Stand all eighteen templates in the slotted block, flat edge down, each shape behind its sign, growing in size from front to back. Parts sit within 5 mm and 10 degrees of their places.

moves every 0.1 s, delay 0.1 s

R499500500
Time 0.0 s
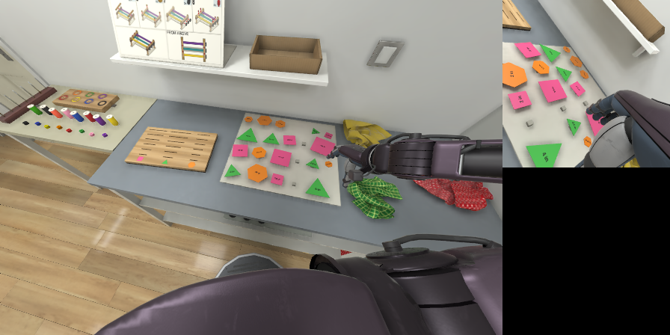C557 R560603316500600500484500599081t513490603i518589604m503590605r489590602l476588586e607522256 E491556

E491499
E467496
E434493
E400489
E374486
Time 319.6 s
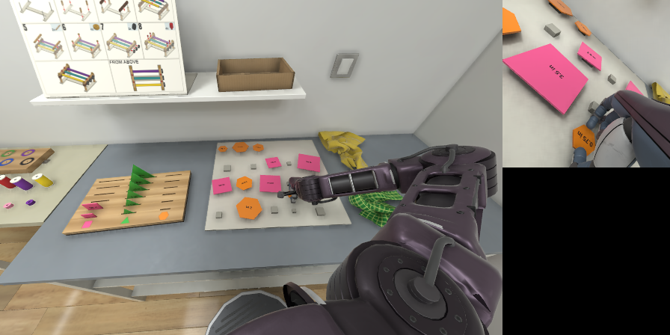C547 R536639341499600500504500600016t514519591i514558591m505537557r492533551l482533546e591560301 E472547

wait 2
R500500500
R500499500i500496499m500501499r500501499l500501499
R499497500
R499493499
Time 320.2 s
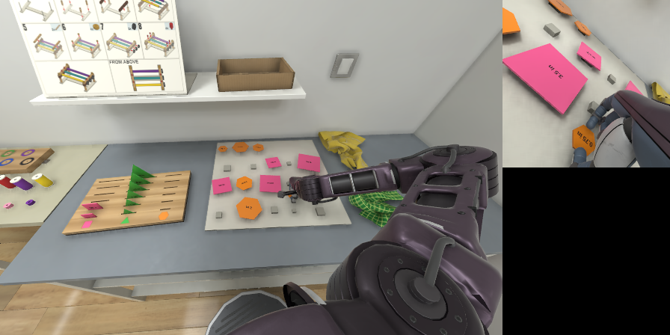C547 R536638341499600500504500600016t514519591i514558592m505537555r492534549l482535544e591560300 E472547

R499487499
R499482499r500501499
R499480500
R499482500
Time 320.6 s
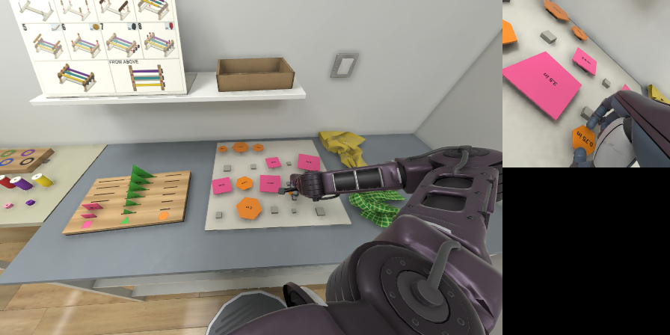C547 R536633341499600500504500600016t514519591i514558592m505538554r492535548l482535544e593559298 E472547

R500489500
R499495500
hold
hold
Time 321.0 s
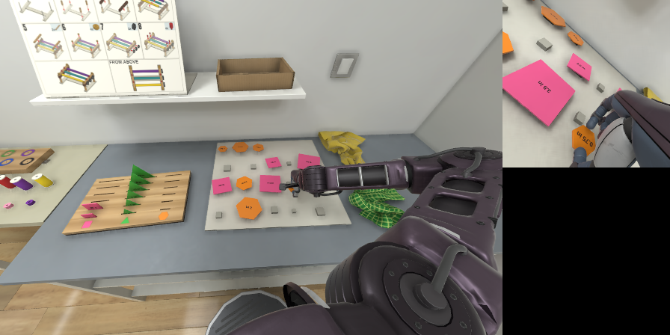C547 R536629341499600500504500600016t514519591i514559592m505538554r492535548l482535543e594558296 E472547

R499500499
R499498499
R499494499
R500493500
hold
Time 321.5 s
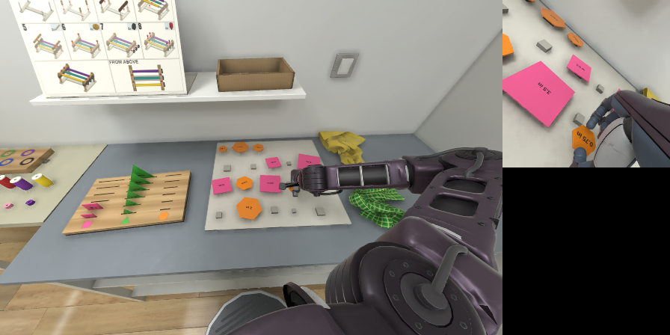C547 R536628341499600500504500600016t514519591i514559592m505538554r492535548l482535543e595558296 E472547

hold
hold
B501502500
R499499499 B503507500
B506514500
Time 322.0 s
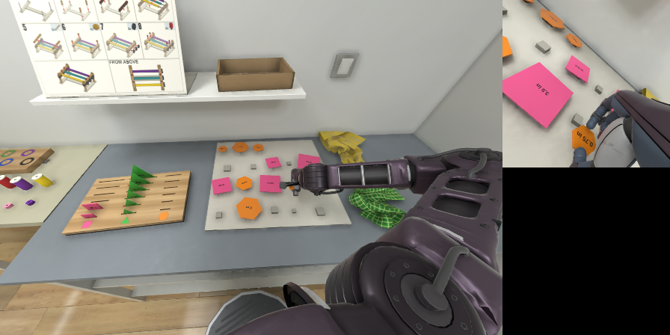C547 R536627341499600500504500600016t514519591i514559592m505538554r492535548l482535543e595558296 E472547

B510522500
B514530500
B517537500
B520544500
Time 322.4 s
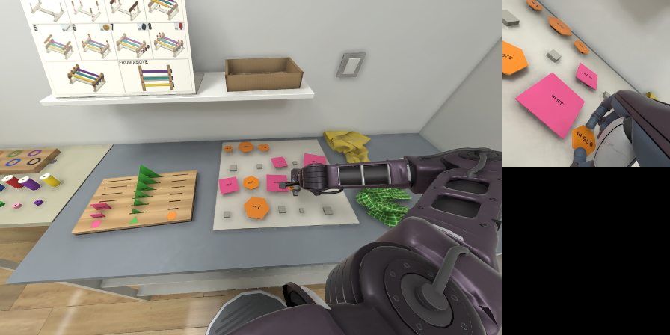C547 R536627341499600500504500600016t514519591i514559592m505538554r492535548l482535543e594558296 E472547

B523549500
B525555500
B527559500
B528562501
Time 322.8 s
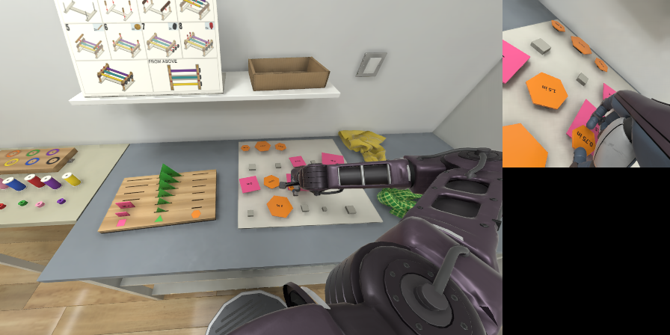C547 R536627341499600500504500600016t514519591i514559592m505538554r492535548l482535543e594558296 E472547

B530564501
B530566500
B531567500
R499500500 B531567500
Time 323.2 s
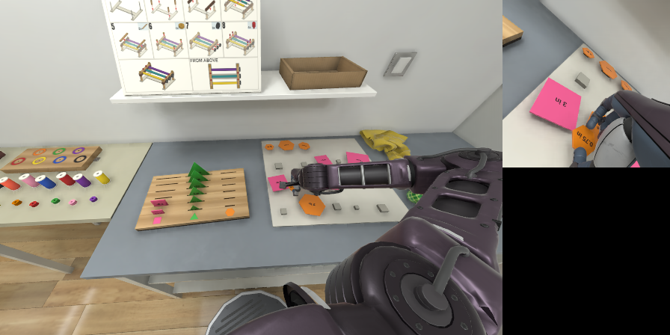C547 R536627341499600500504500600016t514519591i514559592m505538554r492535548l482535543e595558296 E472547

B530566500
B529564500
B528561501
B526557500
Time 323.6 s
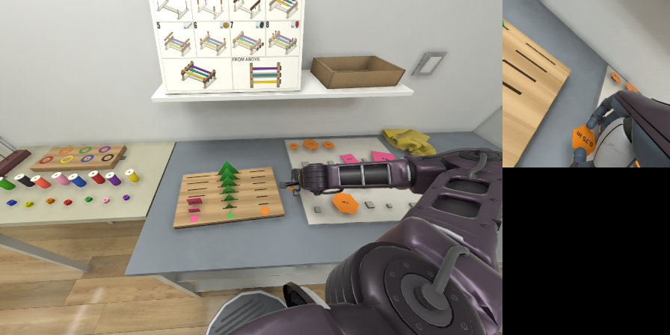C547 R536627341500600500504500600016t514519591i514559592m505538554r492535548l482535543e595558296 E472547

B524552500
B522547500
B519541500
B515534500
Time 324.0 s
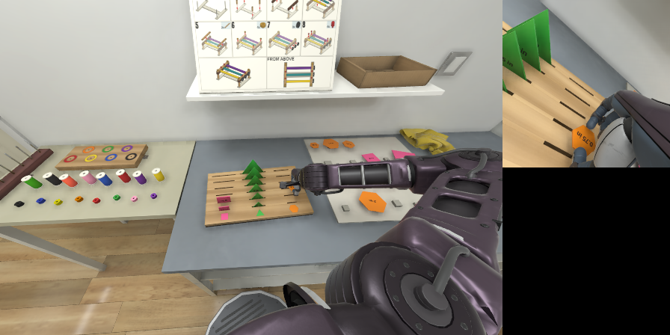C547 R536627342500600500504500600016t514519591i514559592m505538554r492535548l482535543e595558296 E472547

B512526500
B509519500
B505512500
hold
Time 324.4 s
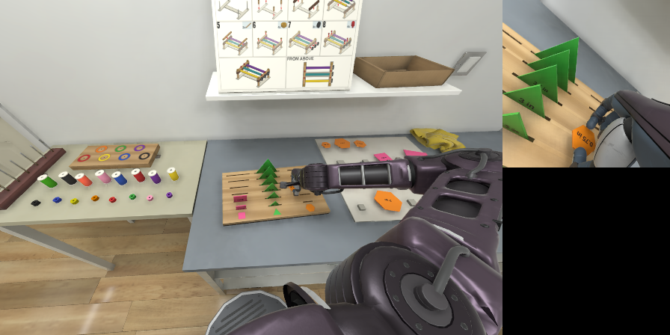C547 R537627342500600500504500600016t514519591i514559592m505538554r492535548l482535543e596558296 E472547

hold
hold
hold
hold
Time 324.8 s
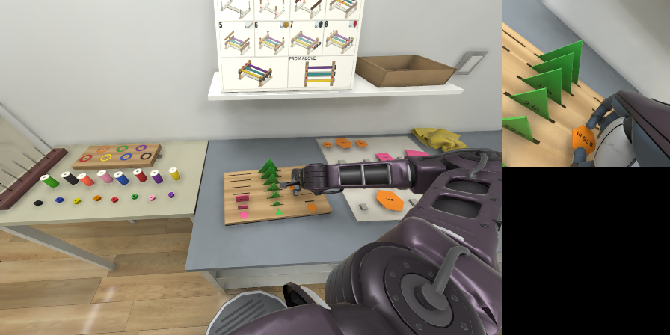C547 R536627341499600500504500600016t514519591i514559592m505538554r492535548l482535543e595558296 E472547

hold
hold
hold
R500498507500499500500
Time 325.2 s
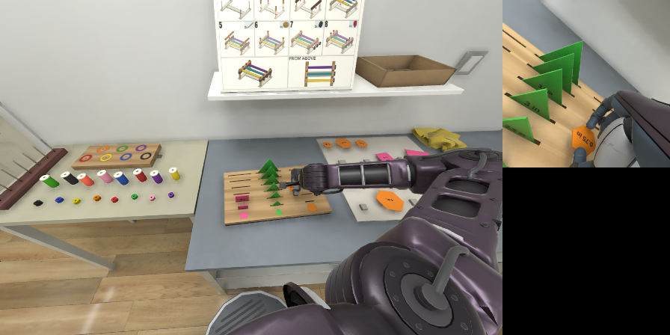C547 R536627341499600500504500600016t514519591i514559592m505538554r492535548l482535543e595558296 E472547

R501496516500498500500
R502495528500496500500
R503495538500494500500
R504498547500493500500
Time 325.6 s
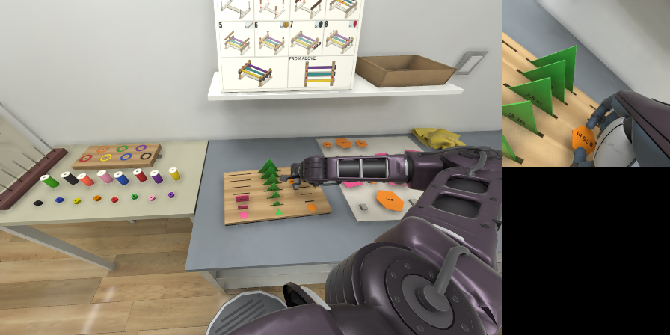C547 R537626349499600500500500600016t514519591i514559592m505538554r492535548l482535543e594558297 E472547

R505503549501493499500
R505509546501494499500
R504513539501494500500
R502514528500496500500
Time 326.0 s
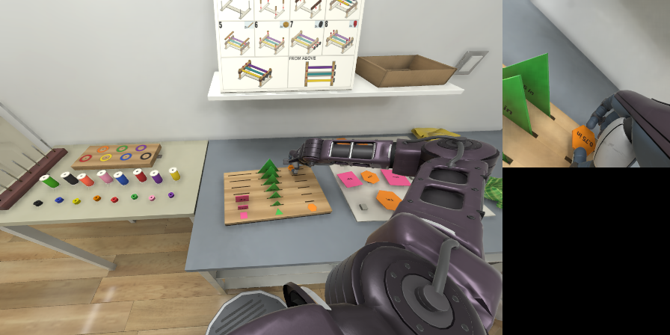C547 R539628368500600500491500600016t514519591i514559592m505538554r492535548l482535543e589557303 E472547

R501511517
R501507507501499500500
hold
hold
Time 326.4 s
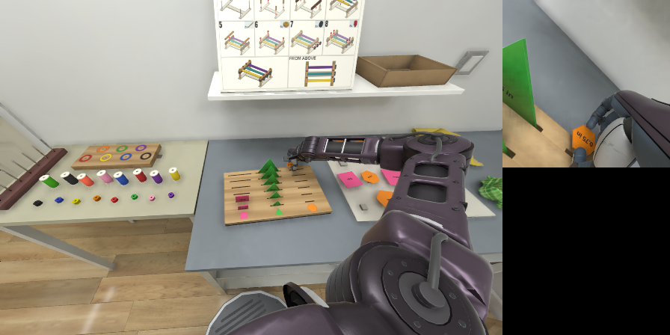C547 R540632374500600500487500599016t514519591i514559592m505538554r492535548l482535543e585558307 E472547

R499499499
hold
R500501500
R502504500499500499500
R503506500
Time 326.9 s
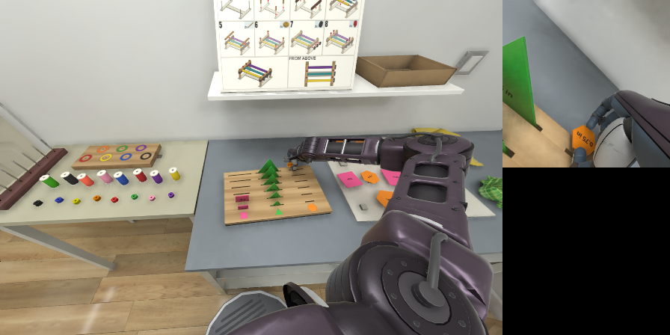C547 R540632375500600500488500599016t514519591i514559592m505538554r492535548l482535543e585558307 E472547

R501506499
R500505499
R499503499
hold
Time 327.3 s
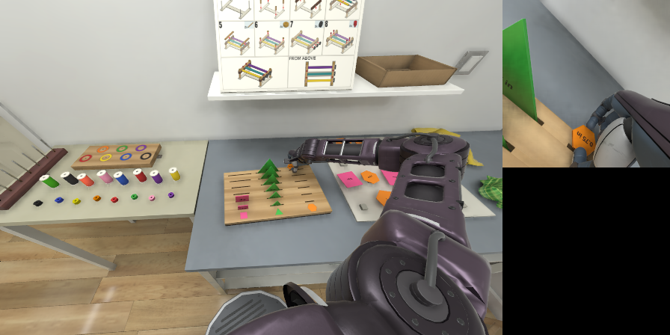C547 R541635375500600499487501599016t514519591i514559592m505538554r492535548l482535543e585559308 E472547

R499500500
hold
R500500499
hold
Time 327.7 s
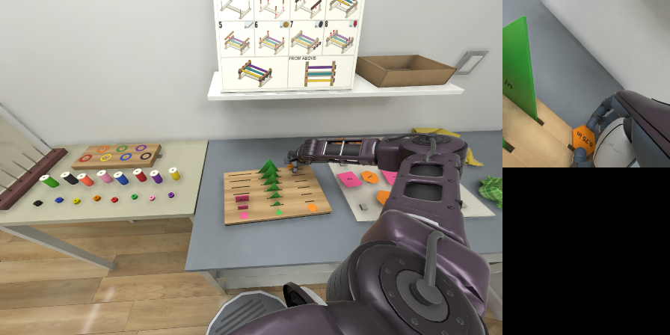C547 R541635375500600499487501599016t514519591i514559592m505538554r492535548l482535543e584559308 E472547

Rt500504498i500497499
R500499499501500500500t500501500i500499500
Rt500499500i500501500
Rt500496501i500503500
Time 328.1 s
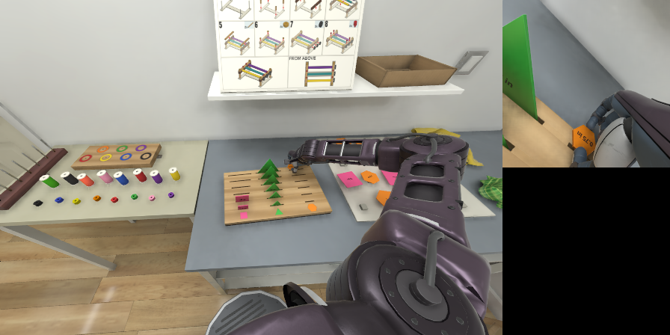C547 R541635375500600500487500599016t514520591i514559592m505538554r492535548l482535543e585559308 E472547

Rt500496500
Rt500498500i500503500m500499503r500500502l500499502
R499499499m500500505r500499503
R499496499m500500505l501498503
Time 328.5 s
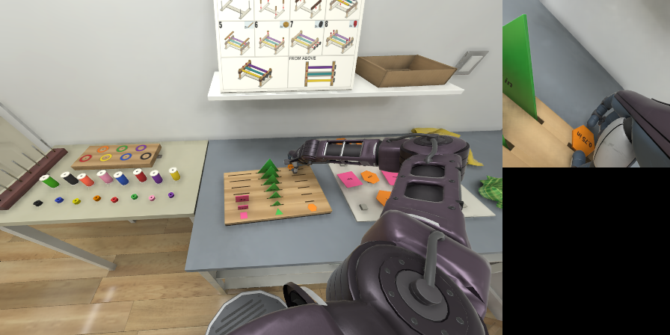C547 R541635375500600500487500599021t514516591i514562592m505537556r492535549l482534544e585559308 E472547

R499492499m500500505r500498503l501499504
R499484499r500498503
R499479499l500500503
R500484498m500500501r500500502
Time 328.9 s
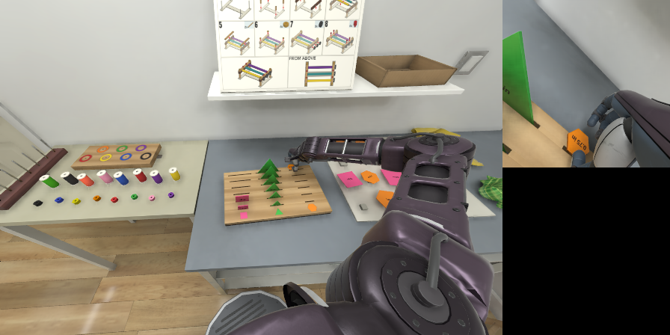C547 R541631374500600500487500599021t514516591i514562592m505537561r492533553l482533548e586559307 E472547

R500493499
R499499499500499500500
Rr500501501
hold
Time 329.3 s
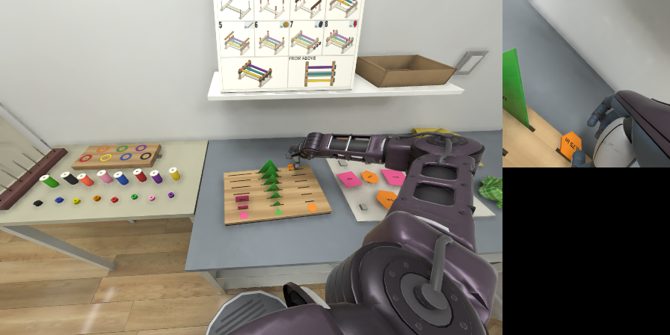C547 R541628374500600500487500599021t514516591i514562592m505537562r492533554l482533550e587558306 E472547

Ri500501501m500500501
Rt500496506i500506508m500500510
Rt501487512i502516512m499507527
Rt501478512i504521511m499532540
Rt499478506i505519504m500550532
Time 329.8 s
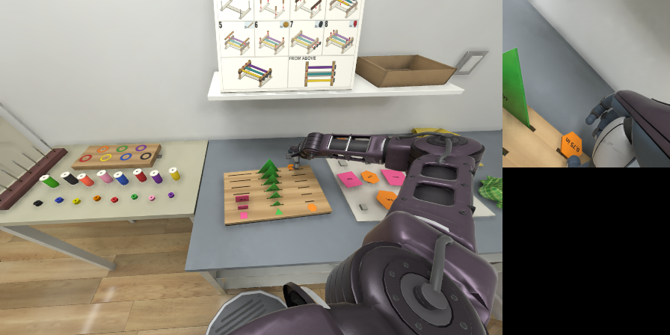C547 R541628374500600500487500599035t515509600i514574602m504539581r492534555l482533550e587558306 E472547

Rt499486501i505510500m501540516
Rt498494500i503504499m501524502
Rt499497500m501511500
hold
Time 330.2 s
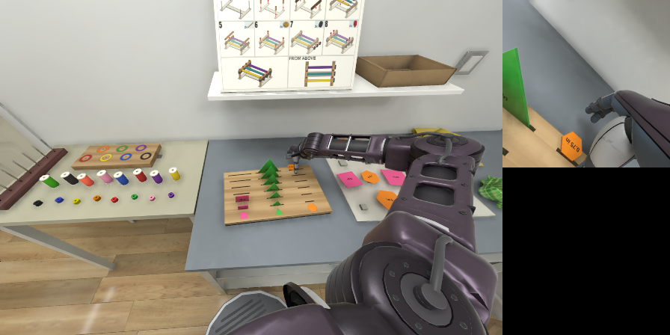C547 R541628374500600500487500599081t513490604i520589604m505585605r492534555l482533550e587558306 E472547

Rm500503500
R500499500499500500500t500512501i500485501m500489499
R500499501496500500500t500516501
R499499503492501499500t500514501i500487501m500489500
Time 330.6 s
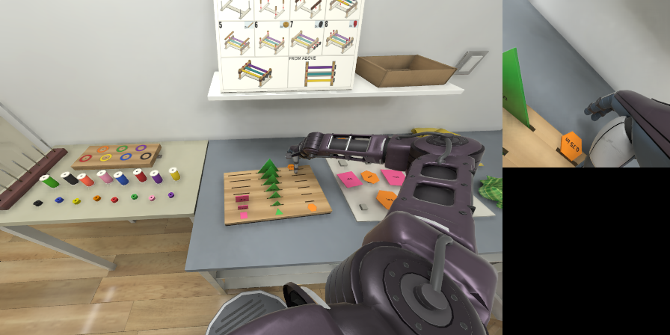C547 R541628374500600499487501599074t513496604i520581606m505583605r492534555l482533550e587558306 E472547

R498498505488501498500t500511500i500489500m500488500e487494514
R498498506484500497500t500513500i500488500m500488500e482492518
R499498507481500497500t500513500m500488500
R499498507479500497500t500511500i500488500m500488500
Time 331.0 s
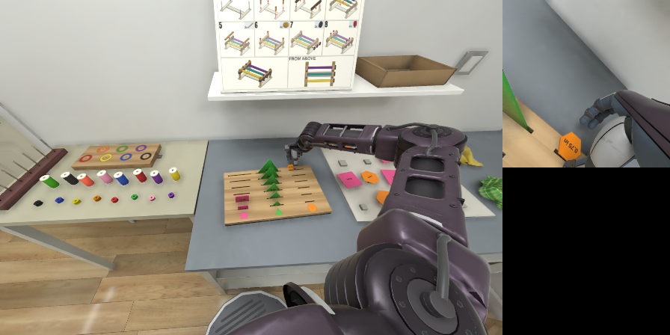C547 R541628376503598481488519597043t513512605i520566606m505569605r492534555l482533550e582556310 E472547

R498498507479500498500t500510500i500489500m500488500
R498500506480500498500t500506500i500494500m500489500
R498502505482500498500i500496500m500495500
R498503504486500498500i500498500m500500499
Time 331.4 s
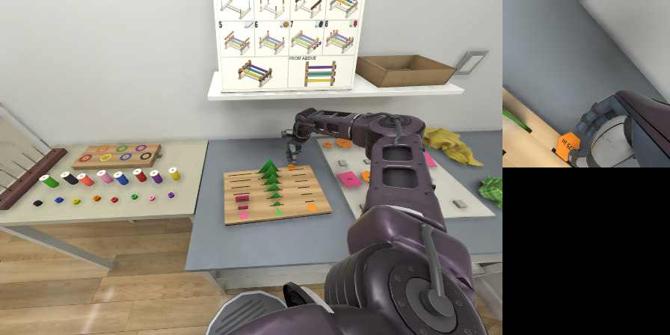C547 R541627378506589454489546588020t513523605i520555606m505555605r492534555l482533550e570555319 E472547

R499504502490500498500t500506498i499495499m500499499r500500499l500500499
R499503501494500499500t500502499i500498499m500498500r499500500l500500501
Rt500506499i500497499m500496500r500500499l500500499
Rt500505499i500498499m500496499r500500497l500500498
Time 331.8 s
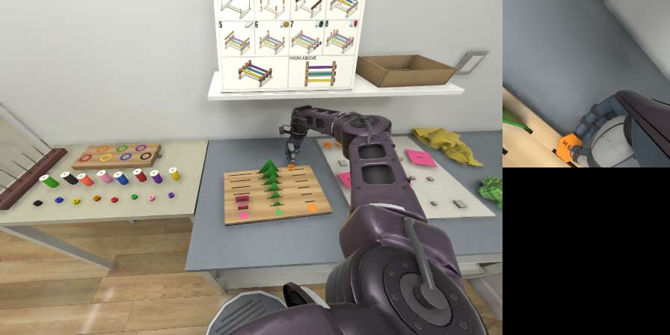C547 R540629379507582443489558581014t513526604i520551605m505554605r492534555l482533550e560559324 E472547

Rt500497501i500502501m500501501r500500501l500500501
Rt500497501m500502501l500500501
Rm500502501r500500502
hold
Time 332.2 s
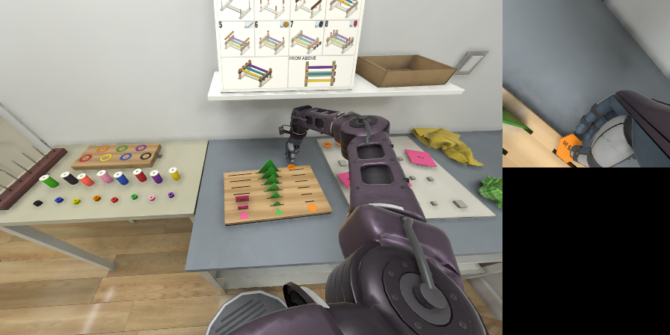C547 R540629379507582443489557581015t513526604i520553606m505553605r492534555l482533550e559559324 E472547

R500499498
R501499498
R501499498
hold
hold
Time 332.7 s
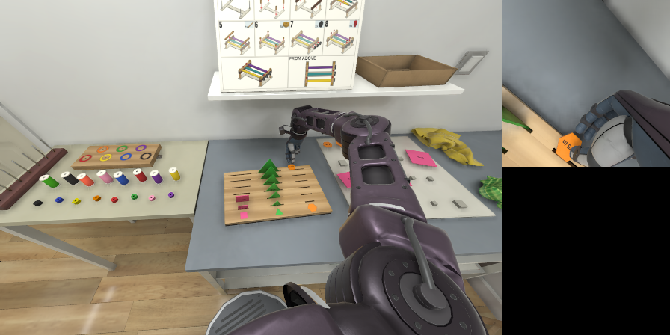C547 R541629379507582443489557581015t513526604i520553606m505553605r492534555l482533550e560559324 E472547

R499503498499502500500
R499508498497503499500
R500510498496503499500
R500510499496501499500
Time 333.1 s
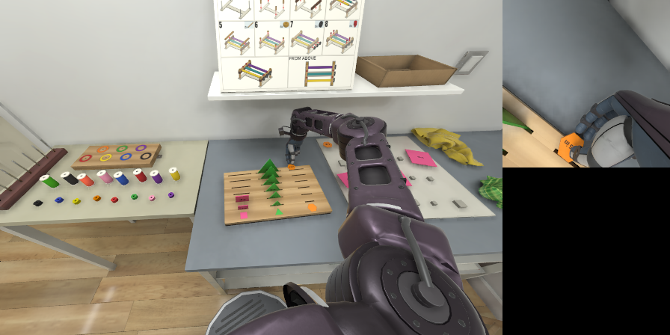C547 R541631379506580441492560580015t513526604i520553606m505553605r492534555l482533550e559560324 E472547

R500508496497500500500
R500505494498500500500
R501502492
R500501492
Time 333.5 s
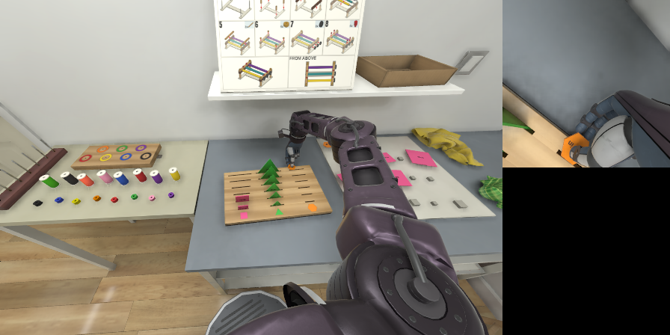C547 R541634377506578438493563577015t513526604i520553606m505553605r492534555l482533550e556563325 E472547

R499499494
hold
R500499498
hold
